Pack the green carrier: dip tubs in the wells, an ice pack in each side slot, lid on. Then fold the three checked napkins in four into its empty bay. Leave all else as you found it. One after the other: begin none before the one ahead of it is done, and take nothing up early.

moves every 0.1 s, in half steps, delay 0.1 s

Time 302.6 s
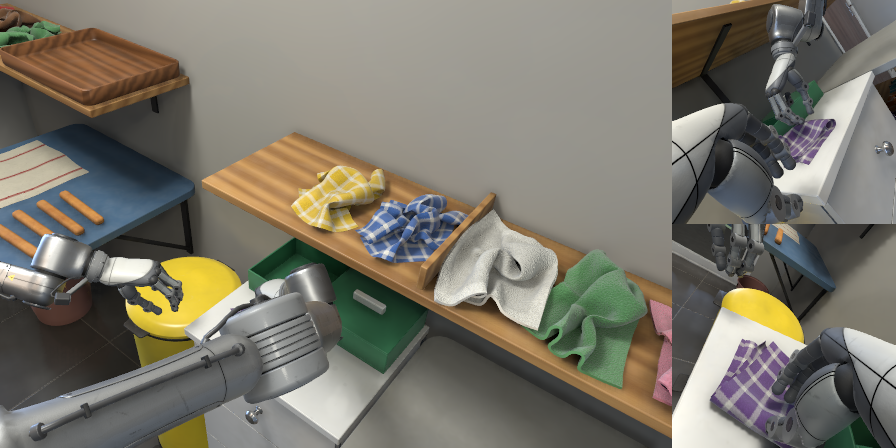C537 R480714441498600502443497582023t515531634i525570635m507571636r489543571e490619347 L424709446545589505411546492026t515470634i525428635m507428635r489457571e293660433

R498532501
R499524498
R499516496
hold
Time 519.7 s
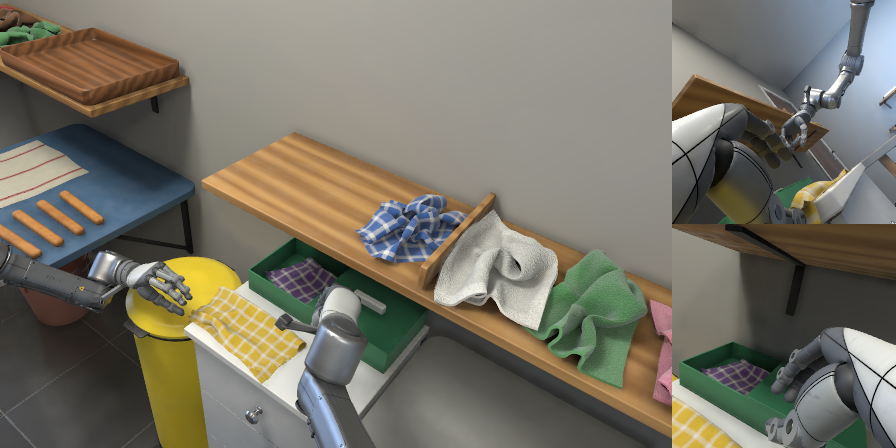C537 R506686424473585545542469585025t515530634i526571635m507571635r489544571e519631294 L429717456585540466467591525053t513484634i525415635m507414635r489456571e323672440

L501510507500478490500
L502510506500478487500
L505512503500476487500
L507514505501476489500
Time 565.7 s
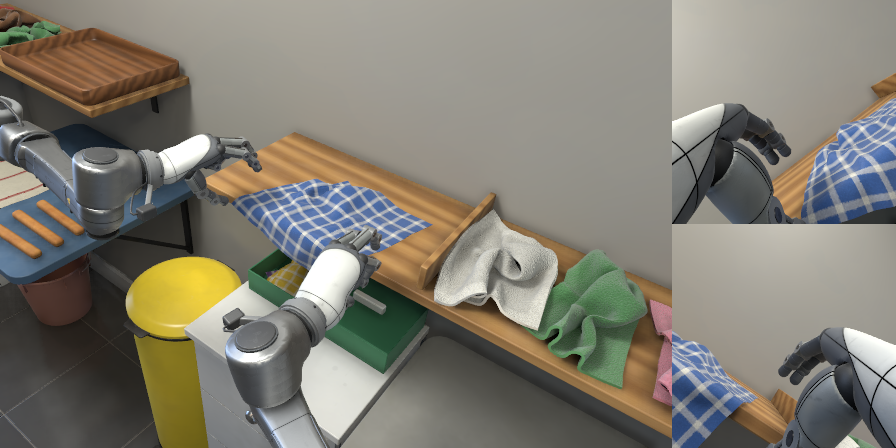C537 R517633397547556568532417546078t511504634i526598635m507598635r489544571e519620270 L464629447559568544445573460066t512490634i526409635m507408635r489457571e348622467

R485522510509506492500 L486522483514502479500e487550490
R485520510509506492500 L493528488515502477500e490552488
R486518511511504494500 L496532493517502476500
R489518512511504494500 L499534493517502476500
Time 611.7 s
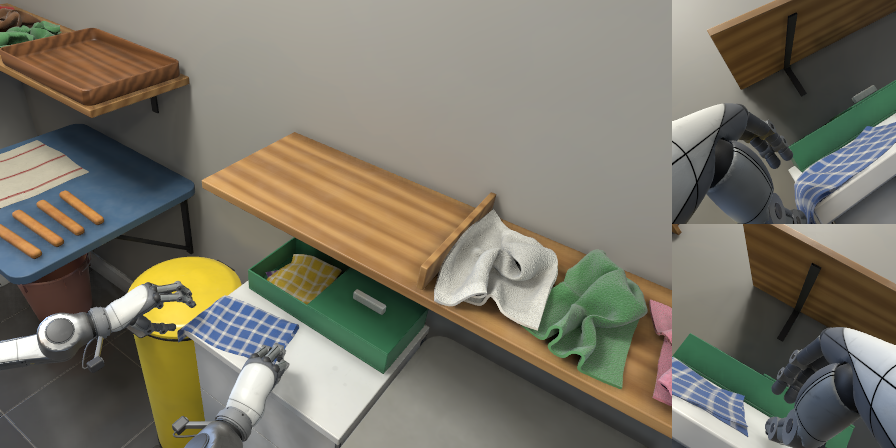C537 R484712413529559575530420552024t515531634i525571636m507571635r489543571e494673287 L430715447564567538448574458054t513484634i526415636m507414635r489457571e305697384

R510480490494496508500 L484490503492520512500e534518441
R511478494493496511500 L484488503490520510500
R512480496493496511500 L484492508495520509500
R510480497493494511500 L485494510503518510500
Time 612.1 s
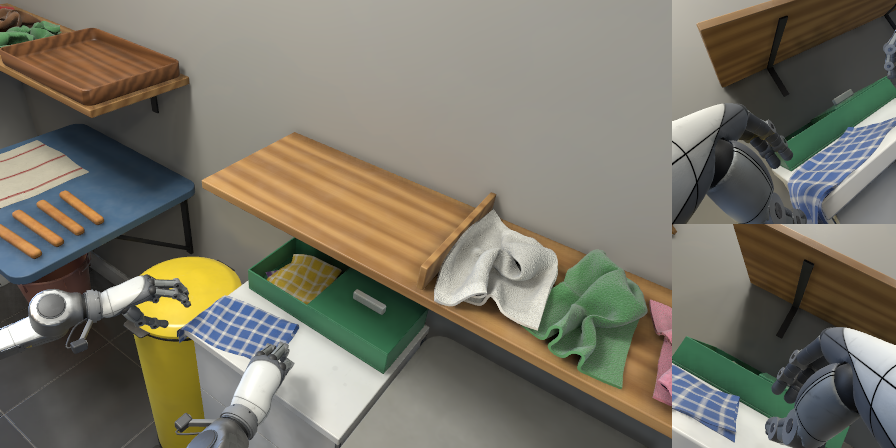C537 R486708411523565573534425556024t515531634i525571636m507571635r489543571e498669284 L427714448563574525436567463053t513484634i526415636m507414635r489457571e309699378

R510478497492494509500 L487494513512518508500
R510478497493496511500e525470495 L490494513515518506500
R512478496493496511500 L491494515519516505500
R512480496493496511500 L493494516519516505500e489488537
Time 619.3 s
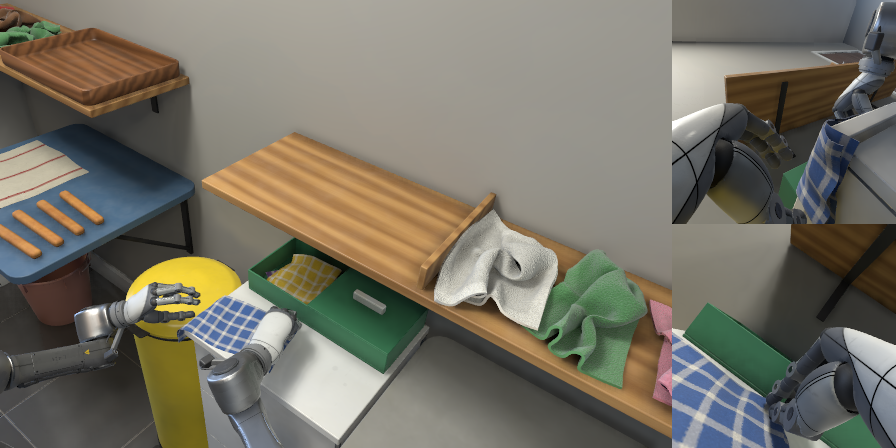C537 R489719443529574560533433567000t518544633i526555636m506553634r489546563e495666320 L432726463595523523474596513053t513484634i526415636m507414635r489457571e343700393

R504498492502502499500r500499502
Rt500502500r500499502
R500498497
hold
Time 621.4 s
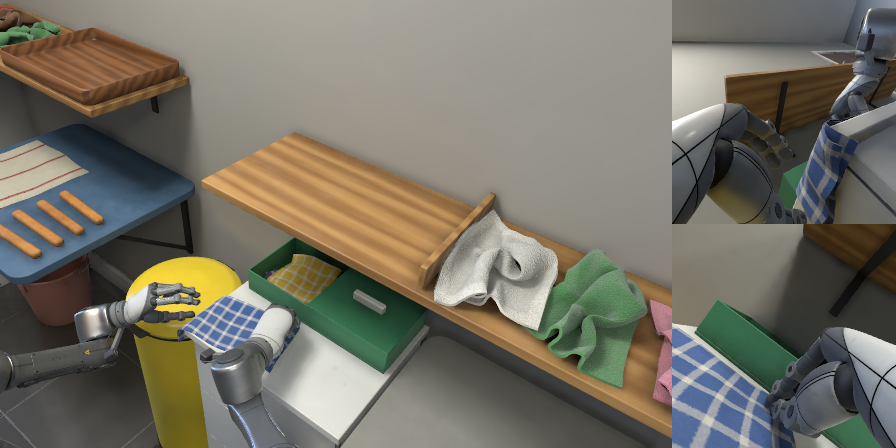C537 R488720445524580555533440573000t518547633i526554636m507551633r489546562e496663322 L432726463595523523474596513053t513484634i526415636m507414635r489457571e343700393

R508498488500504500500t501517493
R508498488t501517493
R508498488502502499500t501517493
R507498486502502499500t502517493
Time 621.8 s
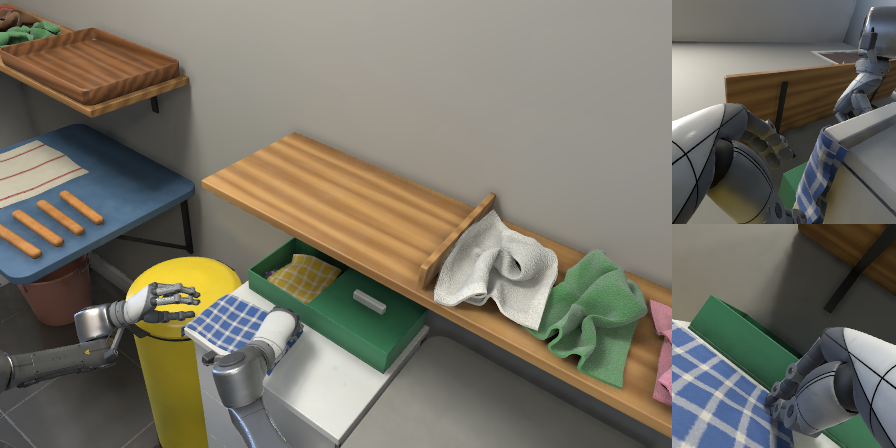C537 R490720442526580555534440572000t518547633i527554636m505550633r489546561e497664320 L432726463595523523474596513053t513484634i526415636m507414635r489457571e343700393

R509498485500504500500t502518492
R508498488t502518492
R508498491500502500500t502518492
R505498493t502518492
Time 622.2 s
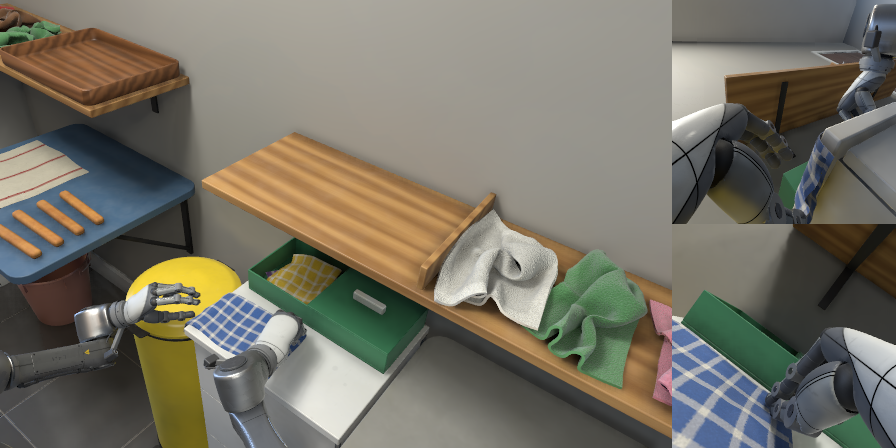C537 R492720440527580554535440572000t518547633i527554636m505550633r489546560e498664318 L432726463595523523474596513053t513484634i526415636m507414635r489457571e343700393

R501498494t502518492
R499498496t502518492
Rt502518492
Rt502517492
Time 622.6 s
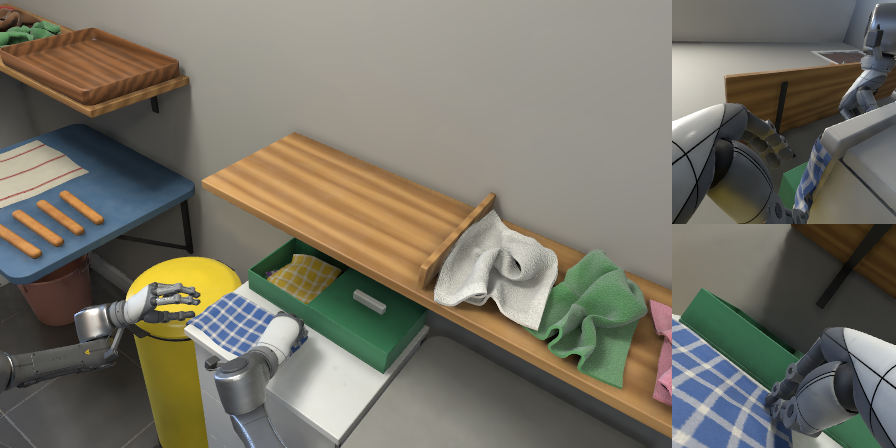C537 R492720439527580554536440571000t518547633i527554636m505550633r489546560e498664317 L432726463595523523474596513053t513484634i526415636m507414635r489457571e343700393

Rt502518492
Rt502517493
Rt502517493
Rt502517493
Rt502518492
Rt502518492
Rt502518492
Rt502518492
Rt502518492
Rt502518492
Rt502518492
Rt502518492
Rt502518492
Rt502518492
Rt502518492
Rt502518492
Rt502518492
Rt502518492
Rt502518492
Rt502518492
Rt502518492
Rt502518492
Rt502518492
Rt502518492
Rt502518492
Rt502518492
Rt502518492
Rt502518492
Rt502518492
Rt502518492
Rt502518492
Rt502518492
Rt502518492
Rt502518492
Rt502518492
Rt502518492
Rt502518492
Rt502518492
Rt502518492
Rt502518492
Rt502518492
Rt502518492
Rt502518492
Rt502518492
Rt502518492
Rt502518492
Rt502518492
Rt502518492
Rt502518492
Rt502518492
Rt502518492
Rt502518492
Rt502518492
Rt502518492
Rt502518492
Rt502518492
Rt502518492
Rt502518492
Rt502518492
Rt502518492
Rt502518492
Rt502518492
Rt502518492
Rt502518492
Rt502518492
Rt502518492
Rt502518492
Rt502518492
Rt502518492
Rt502518492
Rt502518492
Rt502518492
Rt502518492
Rt502518492
Rt502518492
Rt502518492
Rt502518492
Rt502518492
Rt502518492
Rt502518492
Rt502518492
Rt502518492
Rt502518492
R502498499t502518492
R503498497t502518492
R506498498t502517492
R509498495t502518492e505494503
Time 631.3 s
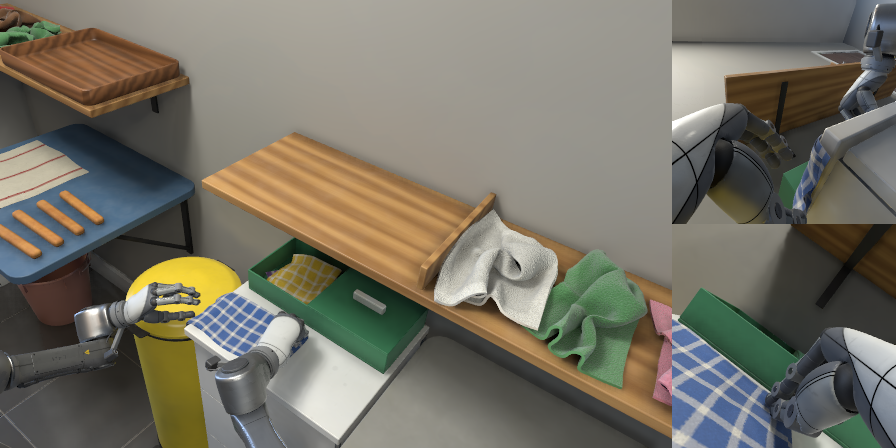C537 R493720439527580554536440571000t518547633i527554636m505550633r489546560e498664317 L432726463595523523474596513053t513484634i526415636m507414635r489457571e343700393

R511498494t502517493
R509498495t502517493
R507498496500502500500t502517493
R505498496t502518492
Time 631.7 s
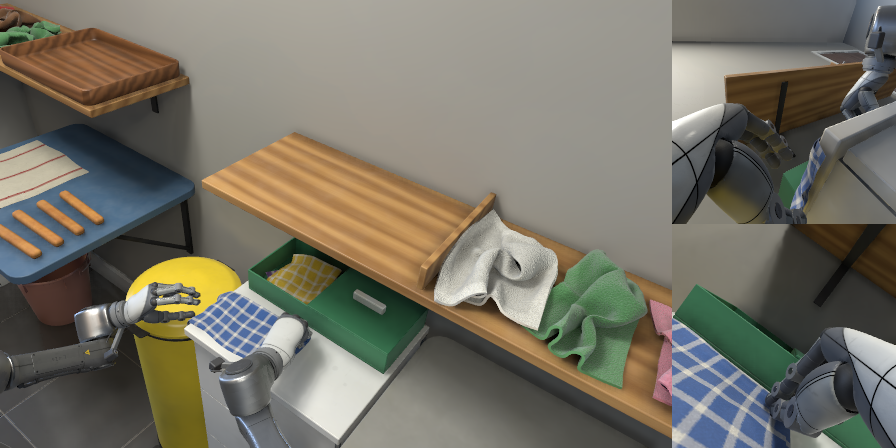C537 R495720439527580554536440571000t518547633i527554636m505550633r489546560e499663317 L432726463595523523474596513053t513484634i526415636m507414635r489457571e342700393

Rt502518492
Rt502518492
Rt502518492
Rt502517492
Rt502517492
Rt502517493
Rt502517493
Rt502517493
R499494498t502518492 L503498497500502500500
R500490497t502518492 L506498498
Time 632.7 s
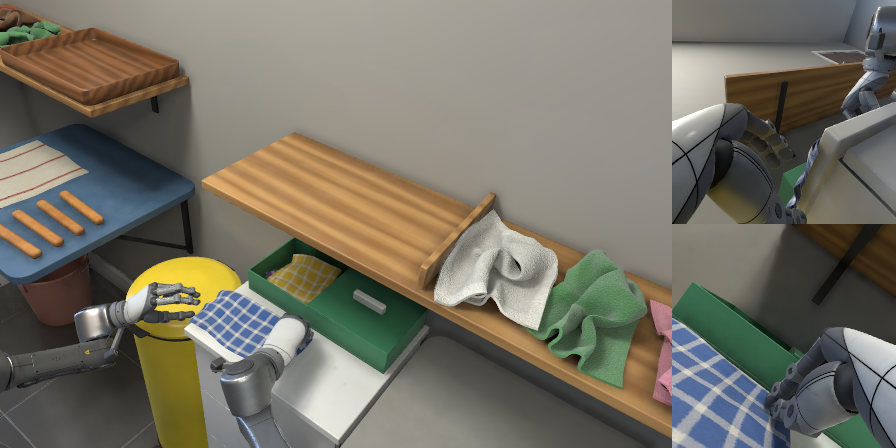C537 R495720438527580554536440571000t518547633i527554636m505550633r489546560e499663316 L432726463595523523474596513053t513484634i526415636m507414635r489457571e343700393

R499482496500498500500t502518492 L513496497500504500500
R498474494t502518492 L517496496500506500500
R499464493500498500500t502518492 L520494496500508500500
R500458490500498500500t501516494i496490496e521474491 L519494498500508500500
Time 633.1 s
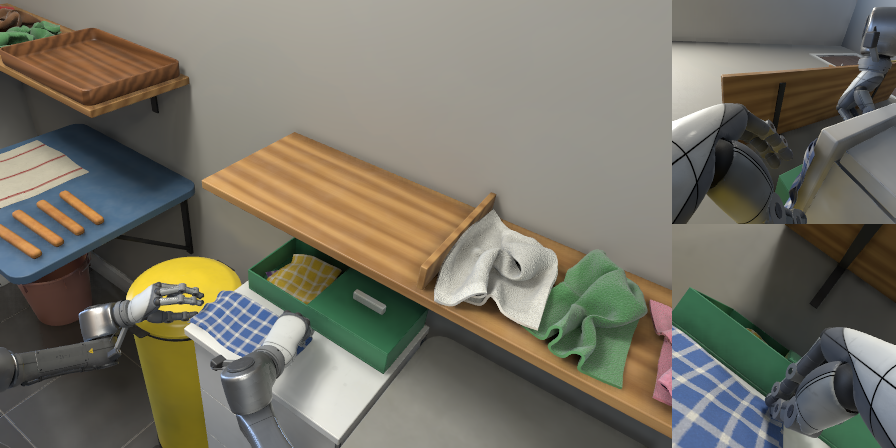C537 R495716438526580554535440572000t518547633i527554636m505550633r489546560e502660315 L436726463595523519474596514053t513484634i526415636m507414635r489457571e345699395

R501460486498496504500t502508497i498496498m501499500r500501498e524470488 L519494498500506500500
R503464485499496508500t500500499i499500500m501503502e523472484 L520494496500506500500
R506468482499494514500t500499500i500501500m501503502r500499501 L520494496500506500500
R509470480497494515500t500500499m500502501r500498504 L520494499
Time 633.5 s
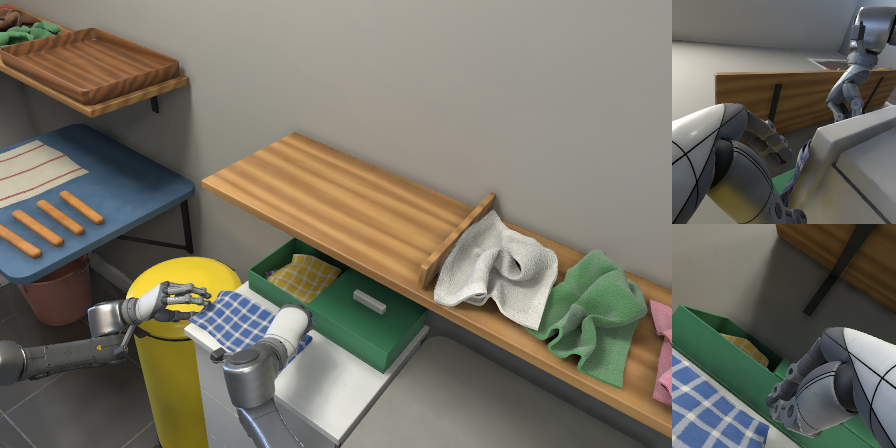C537 R495709435522581554536442573000t518545633i526554636m506551634r489547559e507654311 L440725462596523515475596515053t513484634i526415636m507414635r489457571e348698399

R509470480497494515500r500498505 L513494500500502500500
R508472481499494514500 L507496499500502500500
R503480487r500500502
Rr500500501
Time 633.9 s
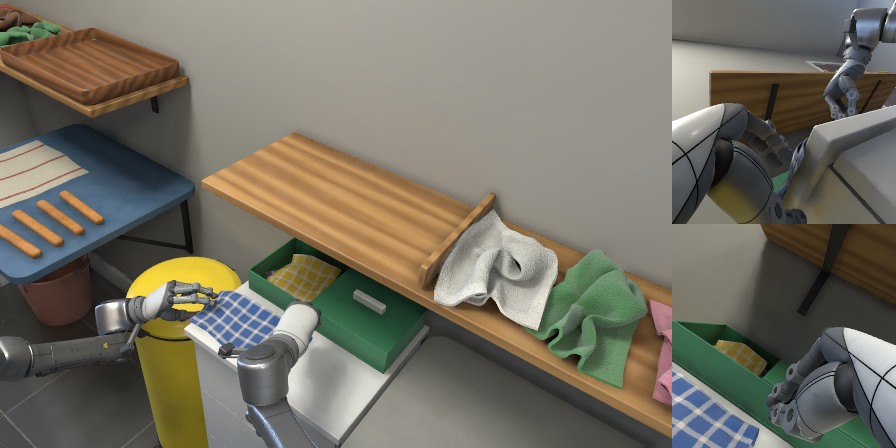C537 R497703431511584553539447576000t517544633i526553635m506552634r489545564e511649306 L443724462597523513475596515053t513484634i526415636m507414635r489457571e349697400

Rm500501500 L499498498
hold
R499498498
hold
R500498497
Ri501502500
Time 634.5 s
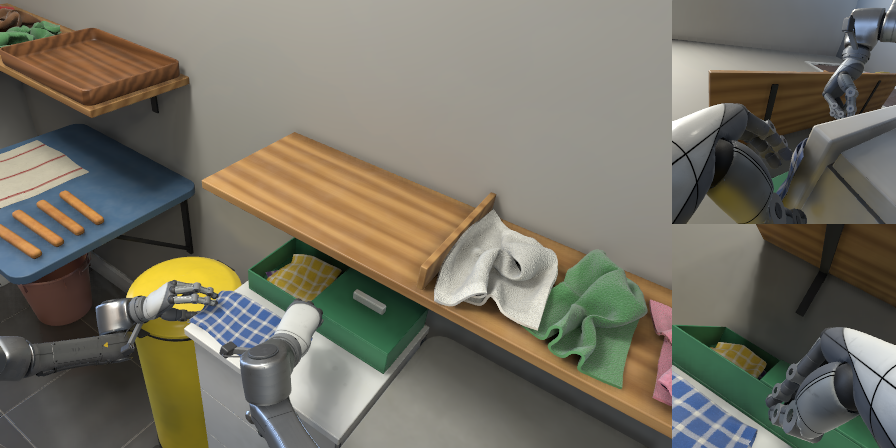C537 R497703431510584553539447576000t517543633i526553635m506553634r489545565e511649306 L443724462596523513475596515053t513484634i526415636m507414635r489457571e349697400

hold
Rt500502499
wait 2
R502488490498498507500t500500499i501505501m500502500r500500501 Lt500497500i500504500m500503500
R507476484497496513500t499494500i502510501m501508501r500499503 L497496500t501496500i500505500m500505500
R510470481497494515500t498487501i502513501m501515502r500499505e520464481 Lt501496500i500506500m500505500
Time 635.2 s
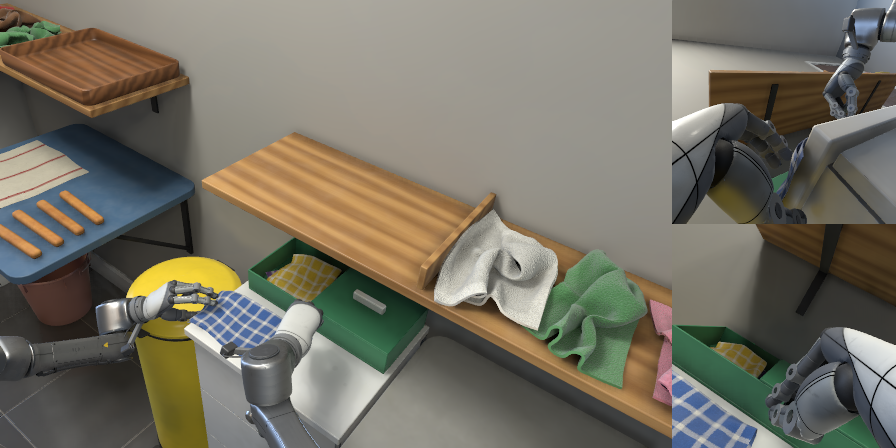C537 R498701429506585553540450577000t517542633i527556636m506556634r489545566e512646303 L443724462597523513475596515048t513482634i526418636m507417635r489457571e349697400

R509472482497494515500t498486501i501517501m500515501r500499505e519464482 L497496500t501495500i499506500m500505500
R511472486497494515500t499492501i500512500e516466485 L496496501t501496500i500506500m500505500
R513472487497494515500i499506499e514466486 Lt501496500i500506500m500505500
R514474489497494515500i499501499r500500501 L496496501t501495500i500506500m500505500
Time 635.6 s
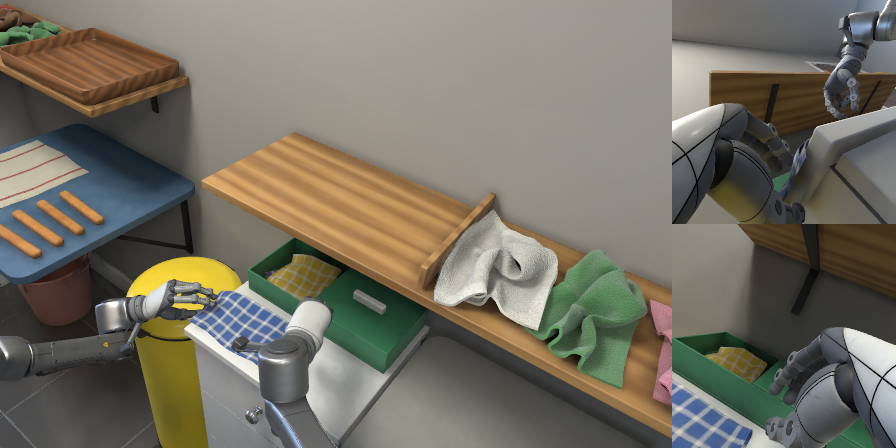C537 R500696426495586551542455579026t515529634i527571636m507570635r489544571e516639299 L442724462596523513475596515037t514477634i526425636m507423635r489457571e349697400

R516474492496494514500 Lt501495500i500506500m500505500
R518474493496494514500t500501500i499500500 L497496500t501495500i500506500m500505500
R516476495496494514500 L497496500t501495500i500506500m500505500
R516478495496494514500t500501500i499499500 L496496501t501495500i500506500m500505500
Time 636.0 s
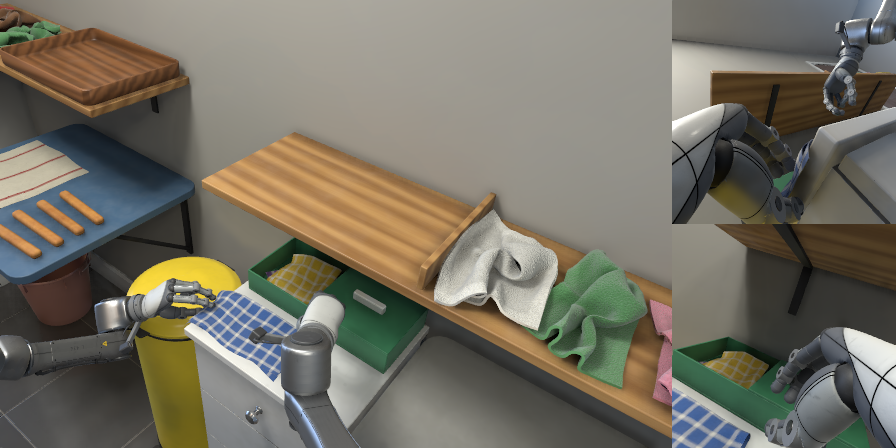C537 R503691425484586548543462582026t515529634i526572636m506571635r489544571e519632297 L442724462596523513475596515025t515471634i526432636m507429635r489457571e348697400

R515480496497494513500t500501500 L496496501t501495500i500506500m500505500
R510480497498496510500 L497496500t501495500i500506500m500505500
R507484496498496507500 L497496500t501495500i500506500m500505500
R506490498498498504500 L497496500t501495500i500507500m500505500
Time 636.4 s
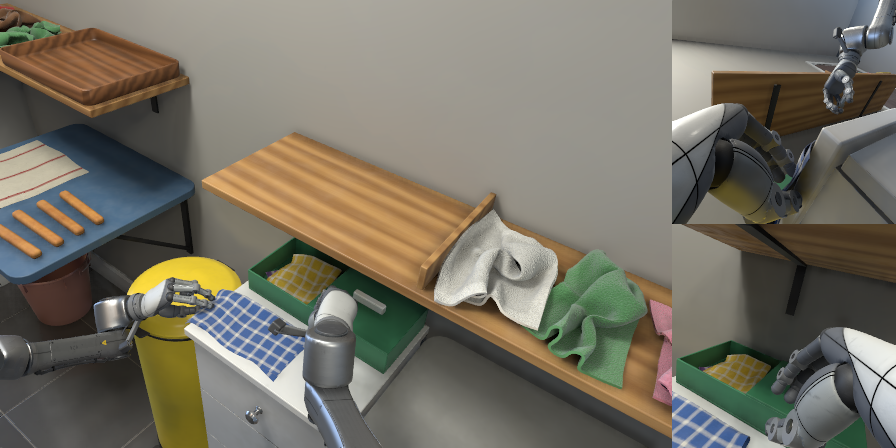C537 R505687424475585546543467584024t515530634i525571636m506571635r489544572e520627297 L442723463596523513475596515011t516465634i526440636m507435635r489457571e348697400

R504494499500498503500 L496496501t501495500i500507499m500505500
R499496498 L496496501t501495500i499507498m500505500
L496496501t501495500m500505500
Lt501494500i499503499m500505500
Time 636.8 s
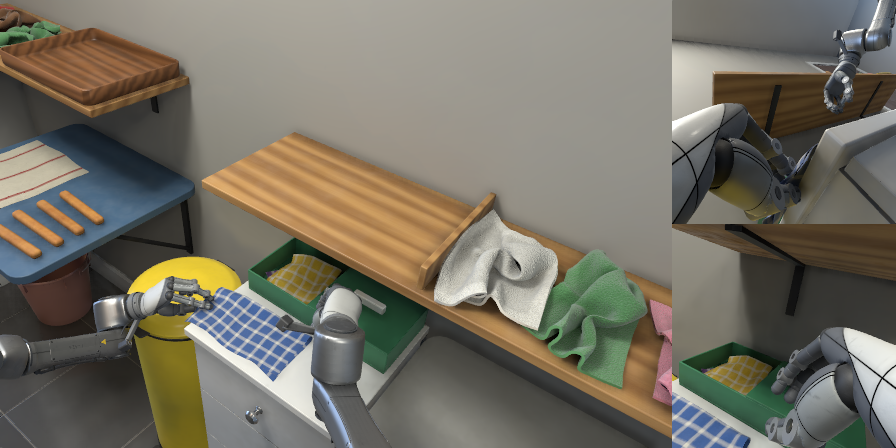C537 R506686423473585545542469585024t515531634i525571636m506571635r489544572e520626296 L441722463597523513475596515001t517461635i526445636m507442636r489457571e348697400

Lt501493500m500506500
Lt501496499i499503499m500501499
Lt502487496i498508497m499505497r500500499
Lt503478492i496511496m499509495r500500497
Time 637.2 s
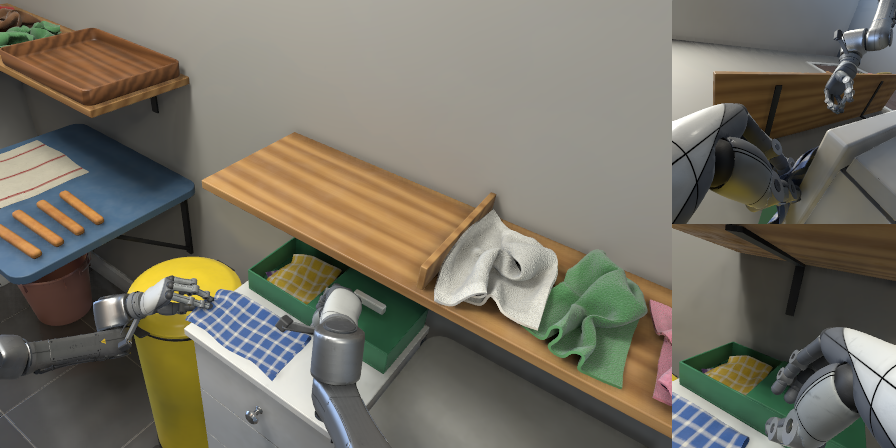C537 R506686423473585545542468585024t515531634i525571636m506571635r489544572e520626296 L441722463597523513475596515000t517459636i527446636m506445635r489456571e348697400

Lt503473489i495514494m499512494
Lt503473489r500500497
Lt503474489r500500497
Lt503474490r500500497
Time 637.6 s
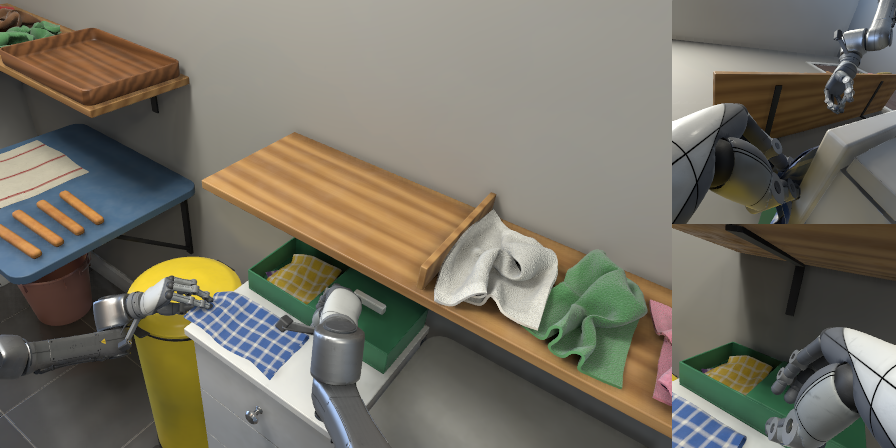C537 R506686423473585545542468585024t515531634i525571636m506571635r489544572e520626296 L441722463597523513475596515000t517458635i526446636m507446635r489456567e348697400

Lt503475490r500500497
Lt503475490r500499497
Lt503475490r500499497
Lt503475490r500499497
R498498501 Lt503474490r500499498
Lt503474490
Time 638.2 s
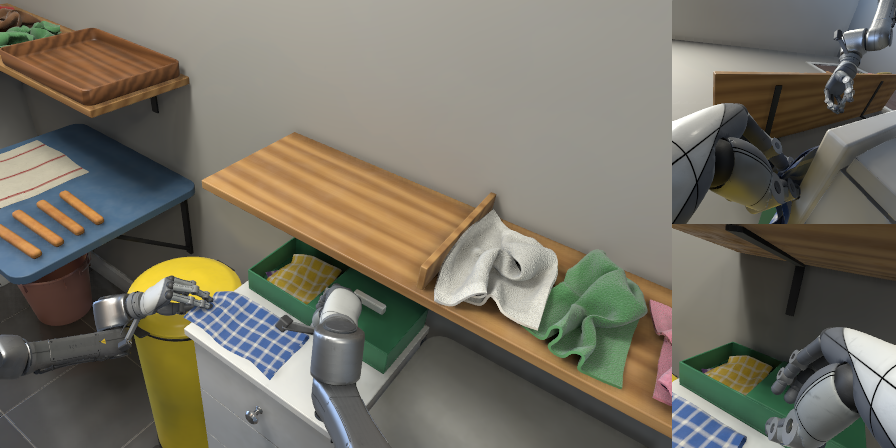C537 R506686424473585545542468585024t515531634i525571636m506571635r489544572e520626296 L441722463597523513475596515000t517458635i526446636m507446635r489455561e348697400

R497498500 Lt503475490r500498499
Lt503475490
Lt503475490
L499498498t503475490
L499494498t503475490
L499488498t503475490
L497480500t503475490
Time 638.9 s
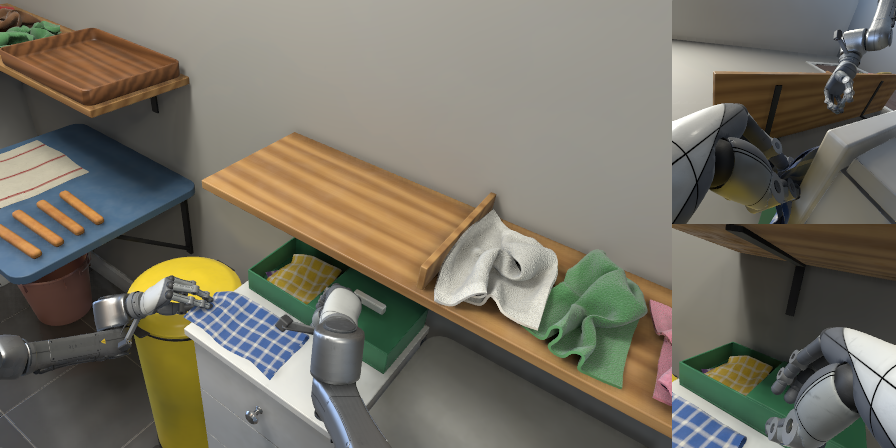C537 R506686424473585545542469585024t515531634i525571636m506571635r489544572e520626297 L441722463596523513475596515000t517458635i526446636m507446635r489453560e347697399

L498470501t503475490
L498462501t503475490
L498456501t503475490
L497454503t503475490
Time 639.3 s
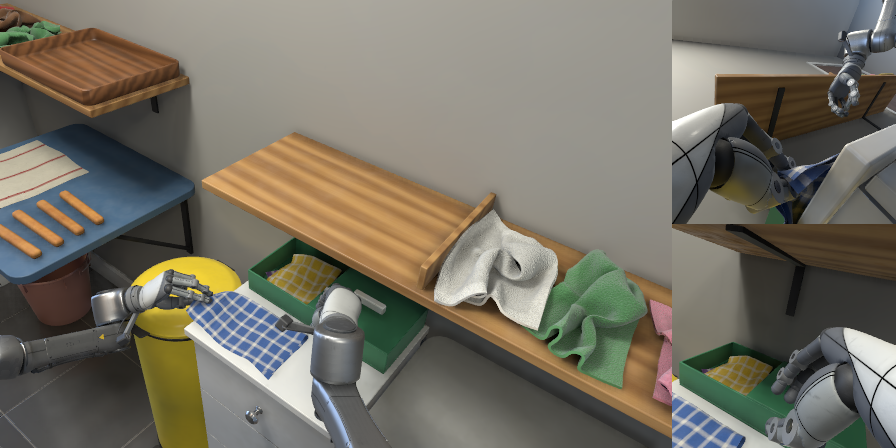C537 R506686424473585545542468585024t515531634i525571636m506571635r489544572e520626296 L441716463596523513475596515000t517458635i526446636m507446635r489453560e344698398

L497452503t503475490
L497450503500502500500t503475490
L496450501t503475490
L496450501503502500500t503475490
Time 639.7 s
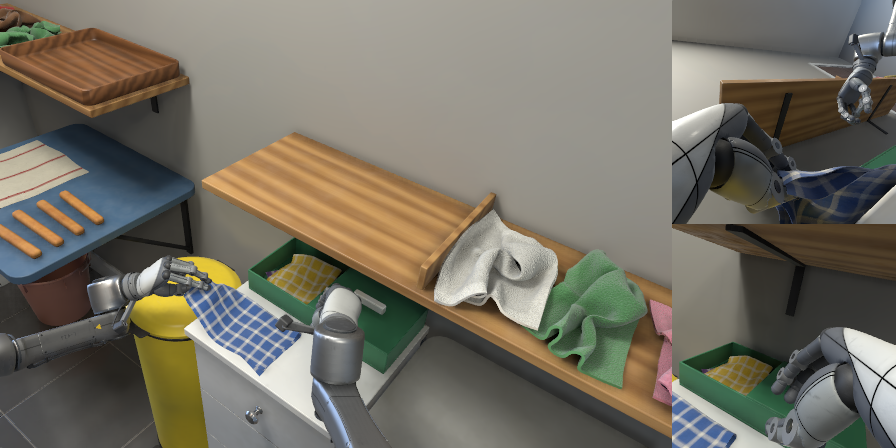C537 R506686424473585545542468585024t515531634i525571636m506571635r489544572e520626296 L441706464596524512475595515000t517458635i526446636m507446635r489453560e340699397

L497452500t503475490
L497456500t503475490e480496514
L497466500t503475490
L496478501500500500500t503475490
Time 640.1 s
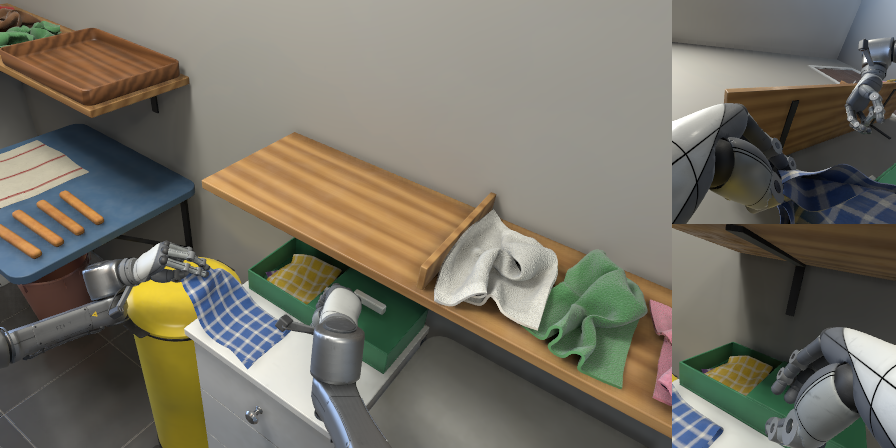C537 R506686424473585545542469585024t515531634i525571636m506571635r489544572e520626297 L441696464596524512474595517000t517458635i526446636m507446635r489453560e336698399

L497488500t503475490
Lt503475490
Lt503475490
L497498500t503475490
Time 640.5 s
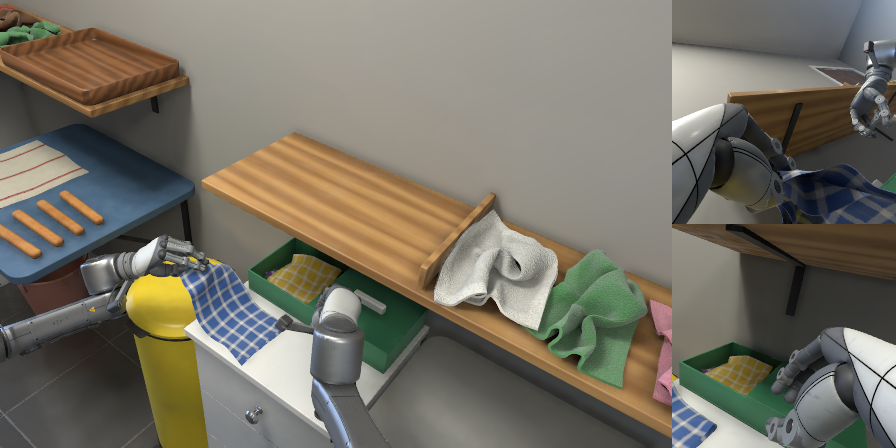C537 R506686424473585545542469585024t515531634i525571636m506571635r489544572e520626297 L441694464596524512474595517000t517458635i526446636m507446635r489453560e335698399

Lt503475490
Lt503475490
Lt503475490
Lt503475490
Lt503475490
L500494500t503475490
L498490501t503475490
L496482501499502498500t503475490
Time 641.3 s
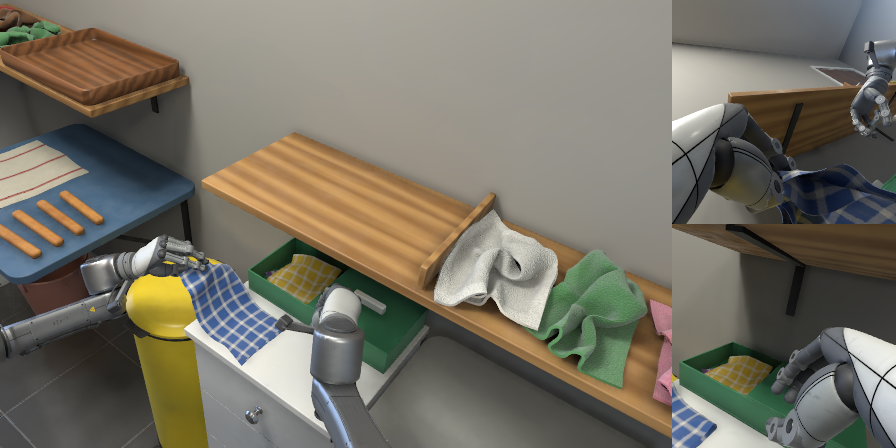C537 R506686424473585545542468585024t515531634i525571636m506571635r489544572e520626297 L441694465596524512474595517000t517458635i526446636m507446635r489453560e335698399

L493472504497502497500t503475490
L491462505498500494500t503475490
L491456505496500493500t503475490
L489450506496502493500t503475490
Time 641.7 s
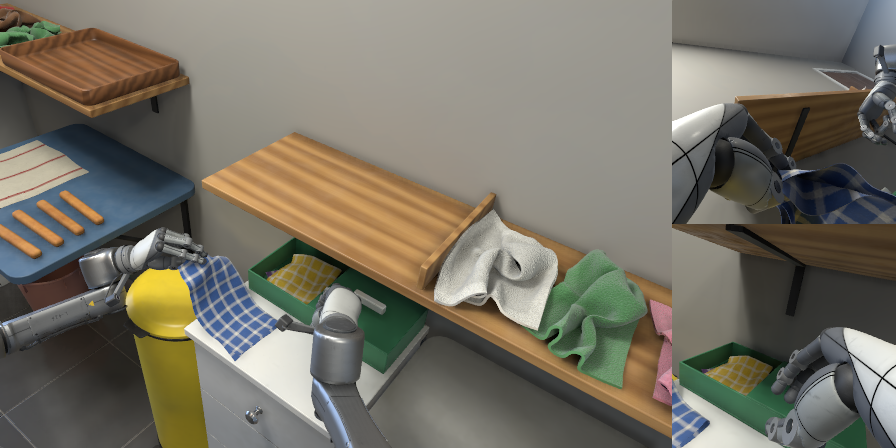C537 R506686424473585545542468585024t515531634i525571636m506571635r489544572e520626297 L439686466597521510478596515000t517458635i526446636m507446635r489453560e334698400

L489444509496502493500t503475490
L489442512495502491500t503475490
L491444515495502491500t503475490
L494444518494500492500t503475490
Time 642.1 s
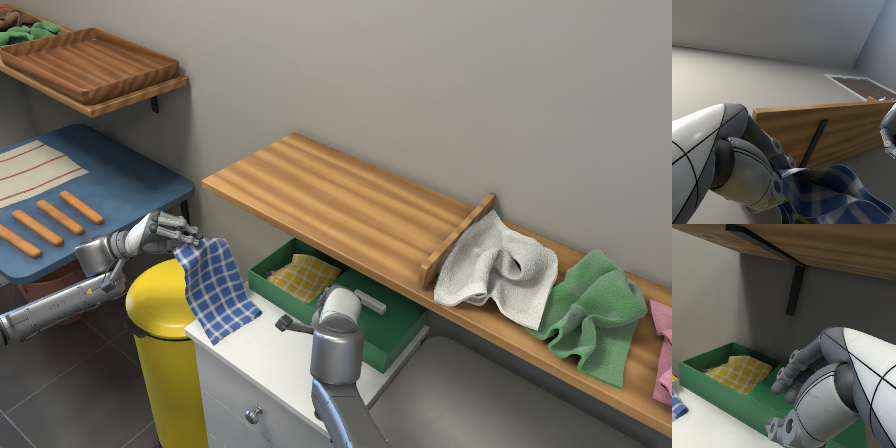C537 R506686424473585545542468585024t515531634i525571636m506571635r489544572e520626297 L438676468598517508482598512000t517458635i526446636m507446635r489453560e333697403

L494446521494500492500t503475490
L495448522495502491500t503475490e518492522
L497450528495502491500t503475490e523492525
L505454532495500491500t503475490
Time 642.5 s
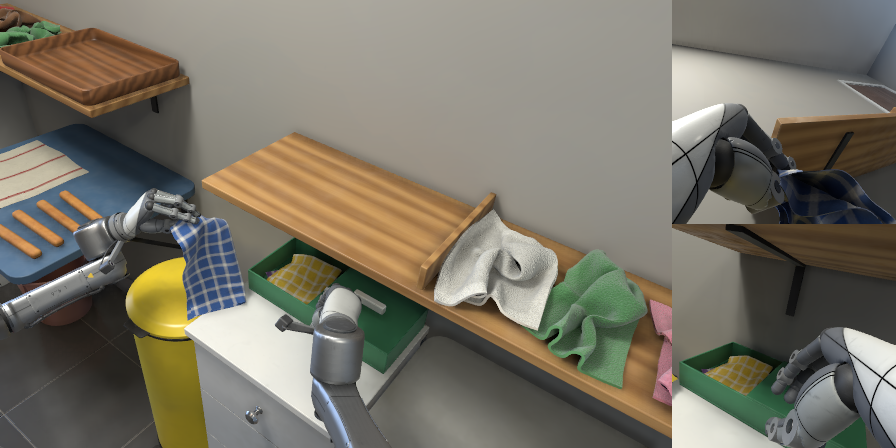C537 R506686424473585545542468585024t515531634i525571636m506571635r489544572e520626297 L437665473599512507488599508000t517458635i526446636m507446635r489453560e335695408

L513462538496500493500t503475490
L523472541498502494500t503475490
L529480541497502497500t503475490
L533488543497500497500t503475490
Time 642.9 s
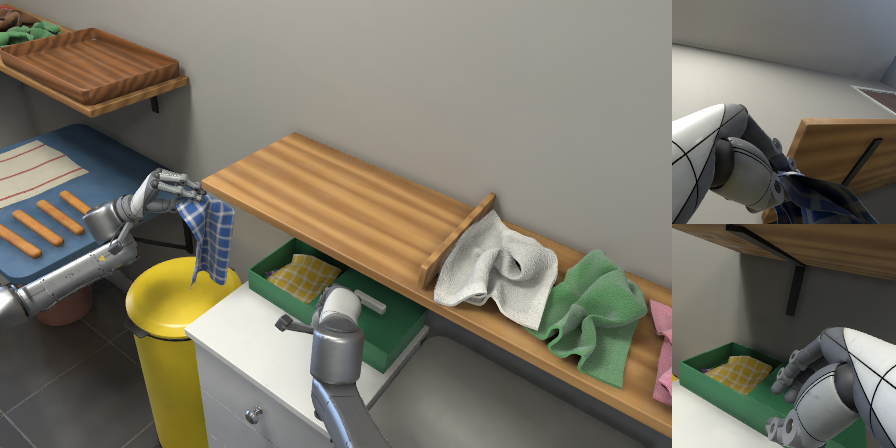C537 R506686424473585545542468585024t515531634i525571636m506571635r489544572e520626296 L441658481600507505493600506000t517458635i526446636m507446635r489453560e342691416

L535490543t503475490
L535492543499500498500t503475490
L534492542499500498500t503474490
L534492542499500498500t503474490
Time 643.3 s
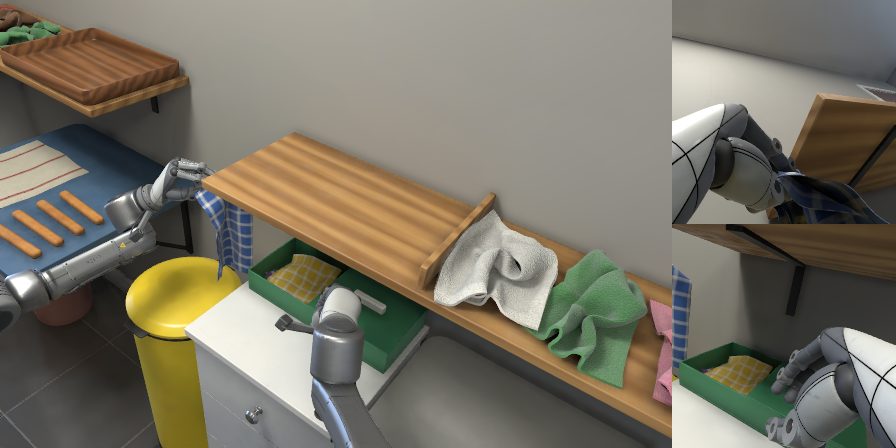C537 R506686424473585545542469585024t515531634i525571636m506571635r489544572e520626296 L450656491600505504495600504000t517458635i526446636m507446635r489453560e351685424

L534492542499500498500t503475490
L533492540499500498500t503475490
L532492536497500500500t503475490
L527492533497500500500t503475490
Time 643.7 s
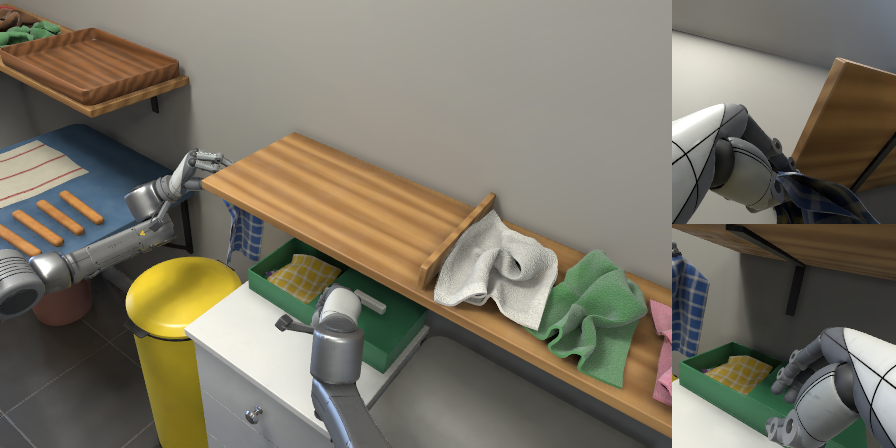C537 R506686424473585545542469585024t515531634i525571636m506571635r489544572e520626296 L457655500600503503496600503000t517458635i526446636m507446635r489453560e361678431

L522494526t503475490
L516494520499498498500t503475490
L513496515t503475490
L509496511t503475490
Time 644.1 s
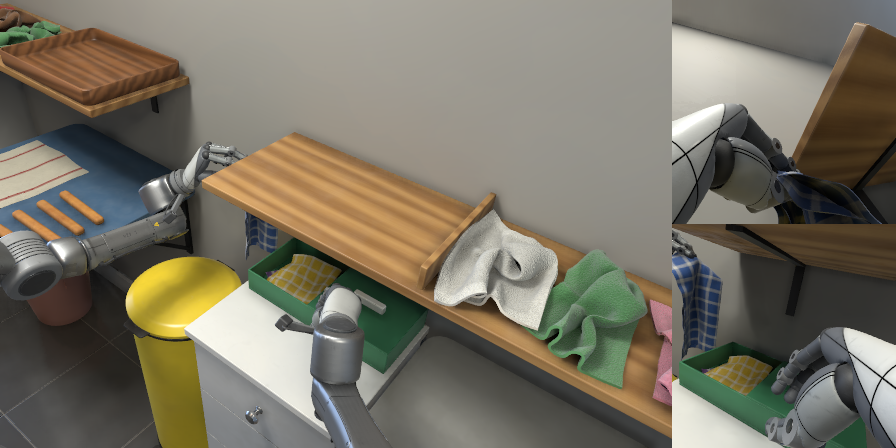C537 R506686424473585545542469585024t515531634i525571636m506571635r489544572e520626296 L461654505600502504497600502000t517458635i526446636m507446635r489453560e367672435

L504496505t503475490
L501496502t503475490
Lt503475490
Lt503475490
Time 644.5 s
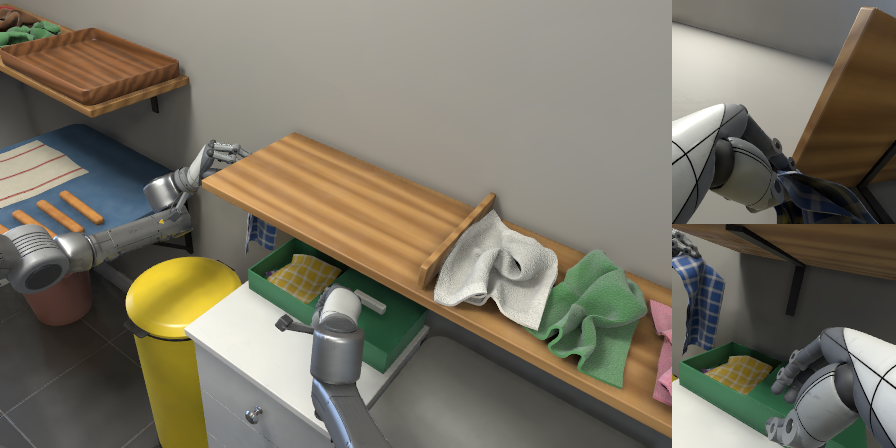C537 R506686424473585545542468585024t515531634i525571636m506571635r489544572e520626296 L463654506600503504497600502000t517458635i526446636m507446635r489453560e368670436

Lt503475490
Lt503475490
Lt503475490
Lt503475490
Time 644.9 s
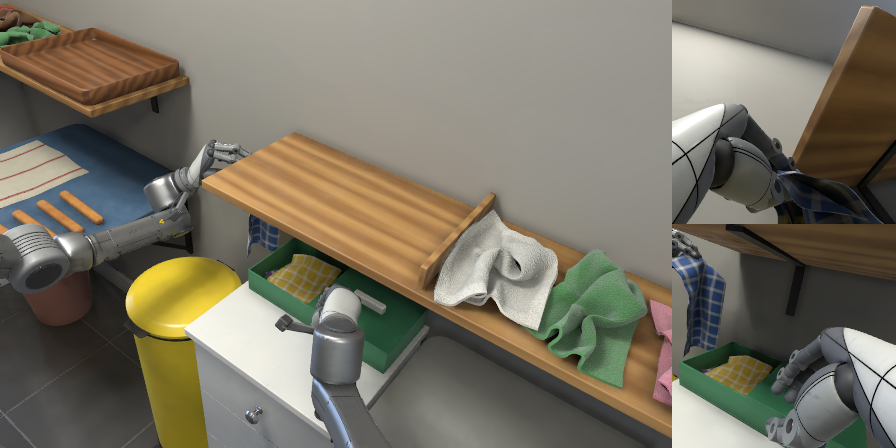C537 R506686424473585545542469585024t515531634i525571636m506571635r489544572e520626296 L463654506600503504497600502000t517458635i526446636m507446635r489453560e368671436

L495496497t503475490
Lt503475490
Lt503475490
Lt503475490
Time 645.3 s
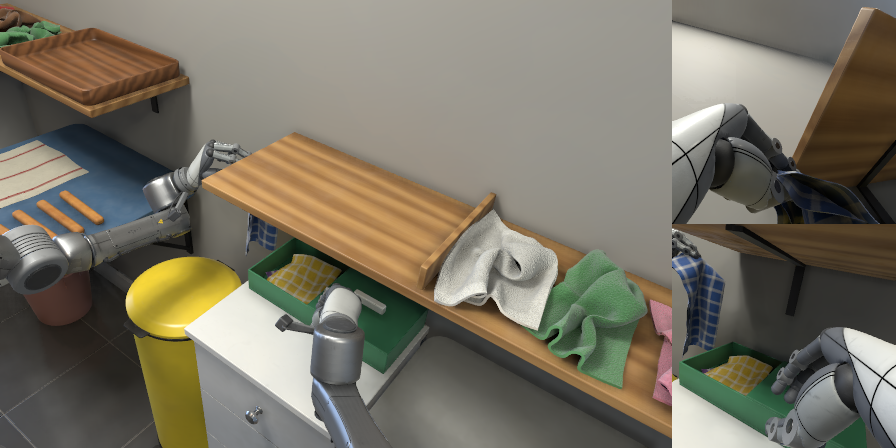C537 R506686424473585545542469585024t515531634i525571636m506571635r489544572e520626296 L462654506600503504497600502000t517458635i526446636m507446635r489453560e368671436

Lt503475490
Lt503475490
Lt503475490
Lt503475490
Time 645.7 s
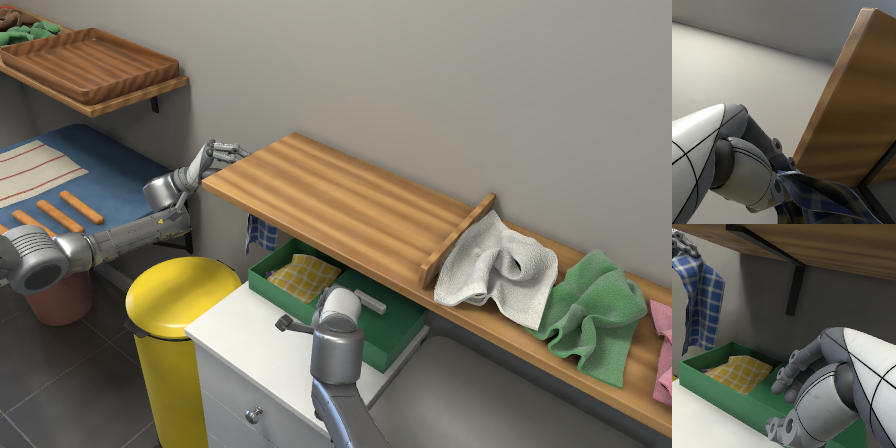C537 R506686424473585545542469585024t515531634i525571636m506571635r489544572e520626296 L462654506600503504497600502000t517458635i526446636m507446635r489453560e368671436

Lt503475490
Lt503475490
Lt503475490
Lt503475490
